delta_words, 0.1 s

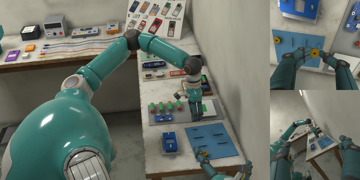R 168 713 759, 7 7 99, 90 42 -10, 126, tips 0 -75 146, 12 74 147, -12 74 147. L 154 908 1239, 1 100 -1, -19 2 98, 17, tips 0 19 146, 12 -16 146, -12 -15 146. Base. Camera 995, -6 52 85, 99 11 0

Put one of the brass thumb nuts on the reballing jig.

R right 0 L left 56 near 18 ccw 2 tipleft 1 close 15t500484494i500511496m500510496 B500500500
